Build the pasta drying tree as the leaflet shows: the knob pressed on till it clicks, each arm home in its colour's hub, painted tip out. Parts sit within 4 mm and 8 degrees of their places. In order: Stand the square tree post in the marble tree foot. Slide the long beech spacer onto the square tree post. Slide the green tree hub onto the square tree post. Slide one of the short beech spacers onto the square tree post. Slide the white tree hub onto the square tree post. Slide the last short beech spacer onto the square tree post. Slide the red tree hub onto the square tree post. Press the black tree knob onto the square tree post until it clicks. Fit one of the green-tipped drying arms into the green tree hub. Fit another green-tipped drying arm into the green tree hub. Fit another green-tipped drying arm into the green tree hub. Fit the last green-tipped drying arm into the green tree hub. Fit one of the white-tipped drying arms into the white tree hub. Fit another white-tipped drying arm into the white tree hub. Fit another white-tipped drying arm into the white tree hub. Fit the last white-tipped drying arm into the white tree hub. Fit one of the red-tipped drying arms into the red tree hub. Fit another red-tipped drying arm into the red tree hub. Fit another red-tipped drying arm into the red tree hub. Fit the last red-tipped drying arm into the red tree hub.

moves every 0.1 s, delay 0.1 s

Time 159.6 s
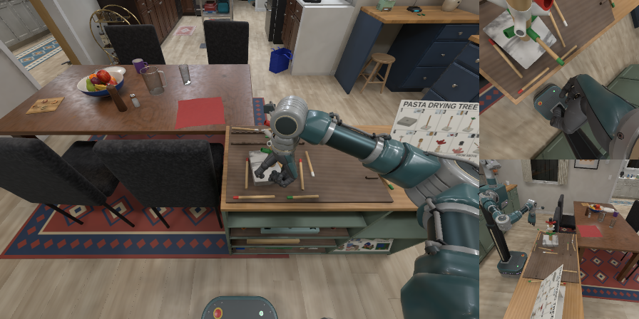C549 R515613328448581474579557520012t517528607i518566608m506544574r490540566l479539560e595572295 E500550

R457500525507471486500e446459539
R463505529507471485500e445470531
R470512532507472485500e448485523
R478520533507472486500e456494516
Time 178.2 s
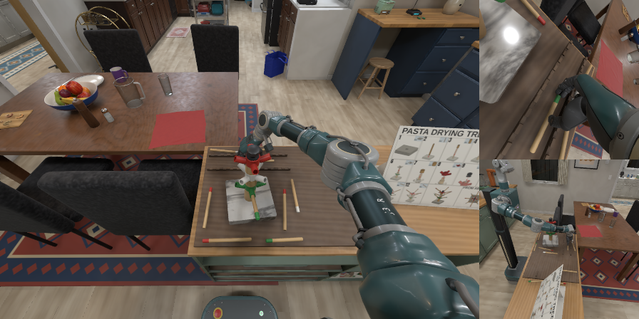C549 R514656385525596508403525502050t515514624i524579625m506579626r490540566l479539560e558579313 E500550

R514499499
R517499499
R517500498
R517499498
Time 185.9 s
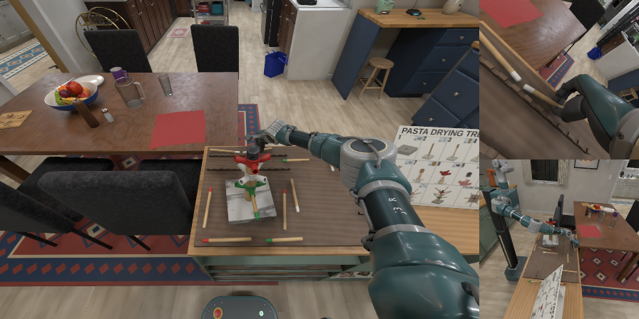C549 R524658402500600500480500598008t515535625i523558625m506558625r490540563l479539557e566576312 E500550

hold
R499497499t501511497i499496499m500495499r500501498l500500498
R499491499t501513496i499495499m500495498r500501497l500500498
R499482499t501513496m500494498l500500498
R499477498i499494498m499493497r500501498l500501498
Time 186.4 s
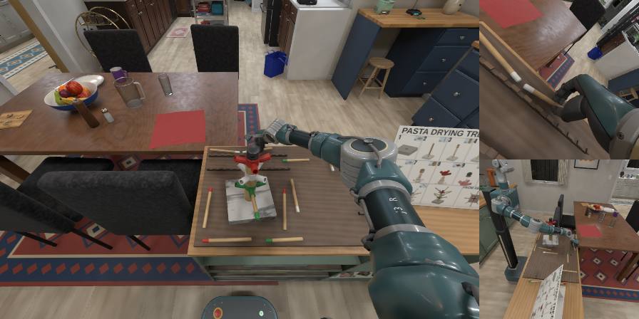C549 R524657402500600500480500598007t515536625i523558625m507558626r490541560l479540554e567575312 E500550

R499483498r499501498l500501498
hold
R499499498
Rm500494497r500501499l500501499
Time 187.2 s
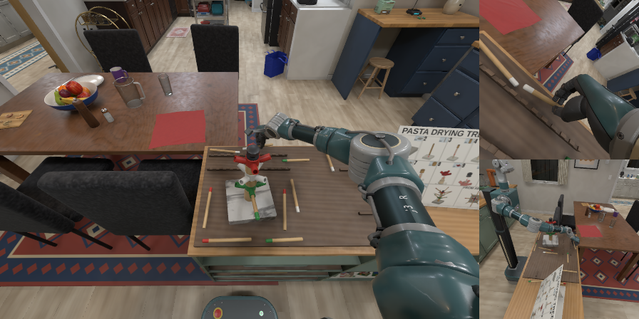C549 R524651402500600500480500598006t515536625i523557625m506557625r490542556l478542551e570572311 E500550

R510492491e513492496
R515493487e518491494
R520495483
R525497479t501506498
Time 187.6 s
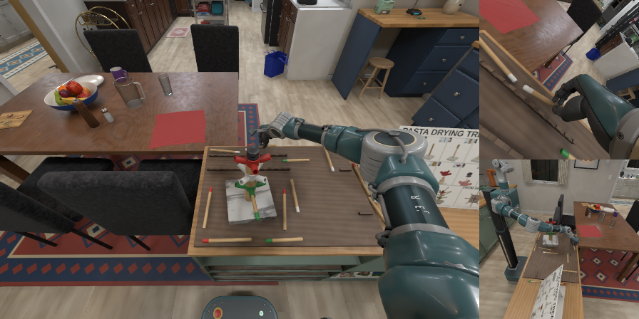C549 R528648399501600500480500598000t515543623i523554624m506554624r490542556l478542551e575568310 E500550

R531497475
R535497473t500498502i501499501m500498502r500498510l501497509
R537498471t500499502
R536498471i501498501e532492476
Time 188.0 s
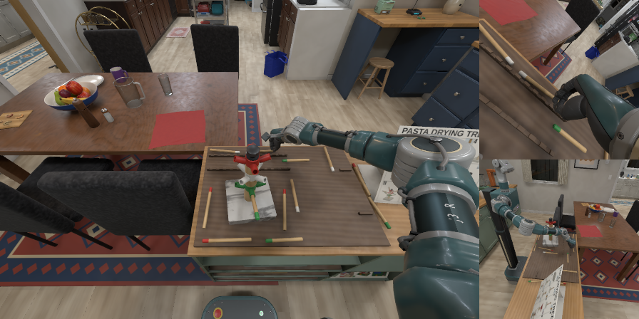C549 R540647390501600500480500598000t515544623i523554625m506553624r490542558l478541552e588566302 E500550

R536498471i500499500l500500502
R534497473500501500500t500506498i499497499m500497498r500500499l500500499
R523499481t501511496i498495498m500494497r500500497l500500497
Rl501500497
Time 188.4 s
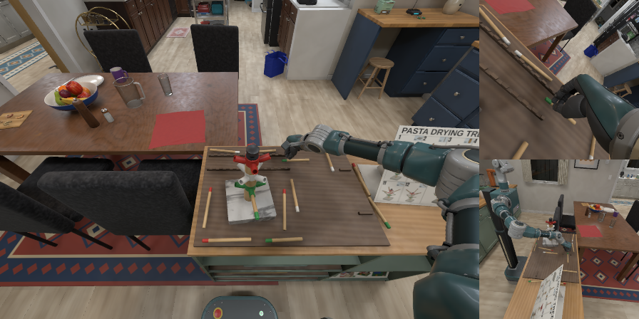C549 R555647379500600500481500598000t515542625i524553625m506552626r490540566l479539559e601563291 E500550

Rt500503499i500498499m500498499r500500497
R498499499l501500498
R500499498t499500500i501503501m499497498r500500498
Rt499486503i501516504m498491489
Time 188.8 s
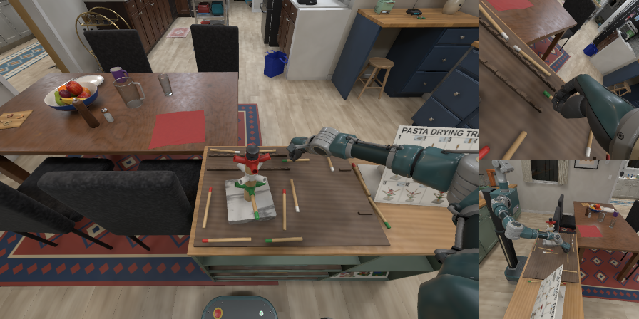C549 R557647377500600500481500598000t516543624i524552625m507551625r490540562l479539556e603563289 E500550

Rt500474504i499534504m498486472r500500501l500501500
Rt497455500i492545499m500492457r500500502l500500502
Rt501463498i492535496m501500464r500499503
Rt501474497i494521495r500500502l500499503
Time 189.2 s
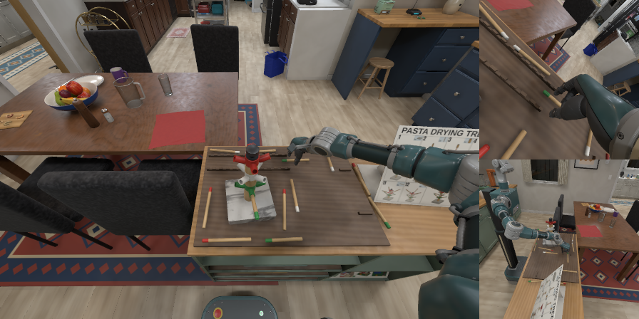C549 R557646377500600500481500598027t515518628i523584629m505537597r490540562l479540556e603563289 E500550

Rt501484496i496509497r500500502
Rm500502497r500500502
Rt500499499i499499500m500502497r500500502l500500501
R500500500501501498500t500508501i500493502
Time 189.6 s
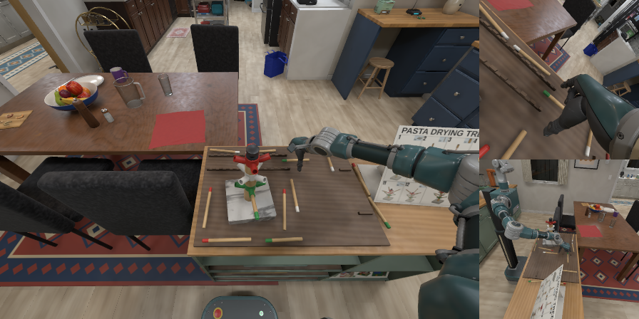C549 R557646377500600500481500598069t515490624i515605624m506542576r490540565l479539559e603563289 E500550

R501500502501501495500t500514501i500489501
R501500503501502493500t500513497i500486497
R502500504501502492500t500512492i500489495
R503501503501502492500t501512485i500490488
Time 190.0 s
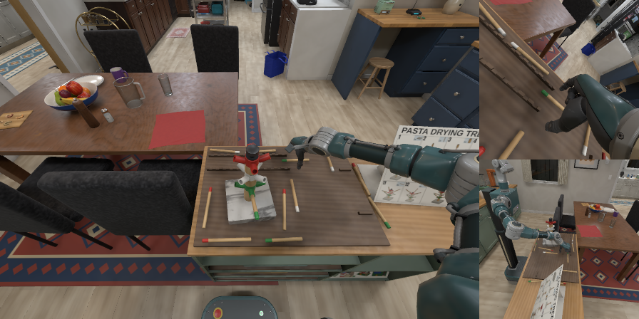C549 R558647378506600501483500598051t515502624i515593625m506544574r490540566l479539559e602563290 E500550

R503501503501502492500t501510485i501488485
R503501503501502492500t501510490i501489488
R502500503501502492500t501512495i501490494
R502501503500502492500i501491498
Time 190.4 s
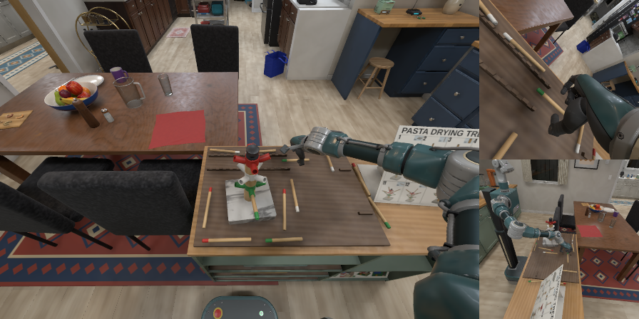C549 R560647380516599502486500599029t516516608i516577609m506544574r490540566l479539559e600564292 E500550

R502501503500502492500t501509499i501494499
R502501503501502492500i501495500
R502501503501501492500t499496500i500499500
R502502502501502492500t499494500
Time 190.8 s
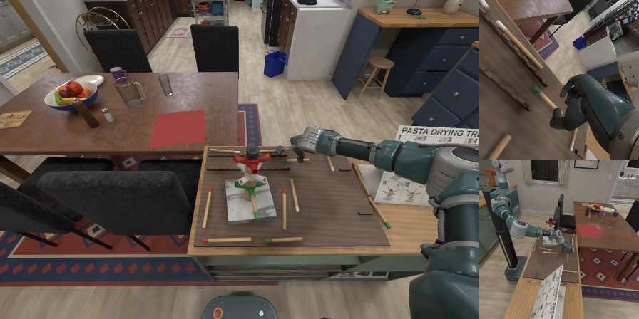C549 R562648382527596502488501599014t517527606i517568607m506544574r490540566l479539559e597564295 E500550

R502502502501502492500t500499500i500498500
R501502502501502492500t501503500
R502501502501502492500t501504500e489500510
R502502503501502491500t500501500i500498500
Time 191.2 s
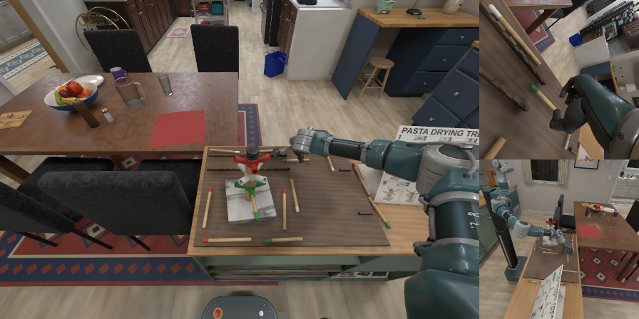C549 R563648383538593502491501600015t517525606i517567608m506544574r490540566l479539559e594565298 E500550

R502502503501502491500i500499500
R501503502501501493500
R501503501501501494500t500503499i500497499m500500499r500500499l500501499
R501504501501501495500t500502500i500501500m500500501r500501500l500501500
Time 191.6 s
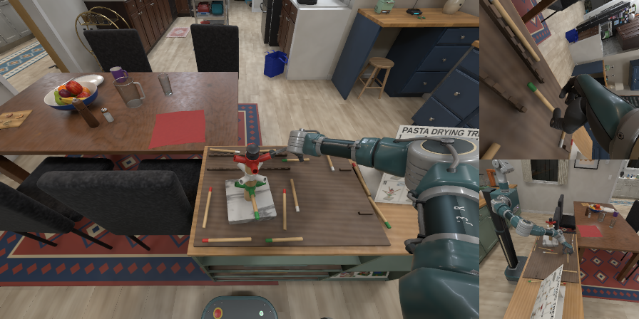C549 R565649384548588502494501600013t517526606i517565608m506543574r490540566l479539559e590565301 E500550

R499506501500501496500i500501500m500500501
R499506501500501497500i500501500m500500501
R499506501501501497500
R500505501501500497500
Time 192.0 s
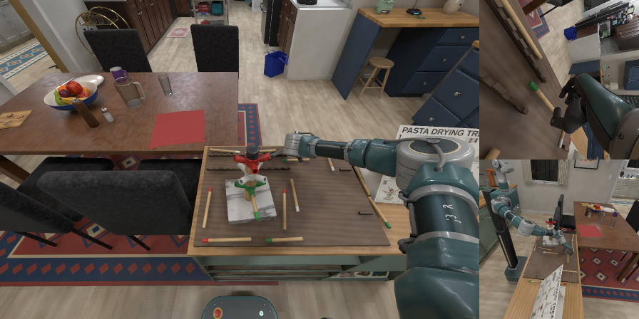C549 R565651385553585502495501600011t517528606i518566608m506543575r490541566l478540559e587567303 E500550

R500506501501500496500r500499500
R499505501501500496500
R498506501501501497500
R500503500500501498500
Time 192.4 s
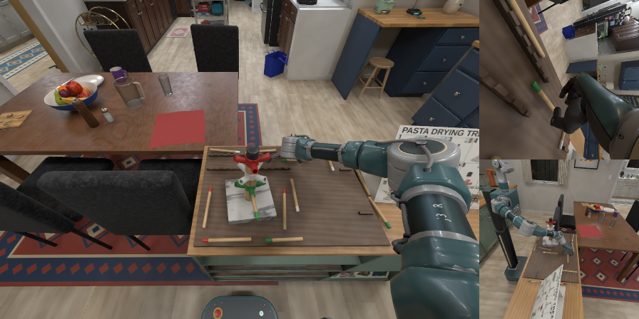C549 R566654386557582503495500600011t517528606i518566608m506543575r490540566l478540559e585569304 E500550

R500501499
hold
hold
R499507499
R500515499
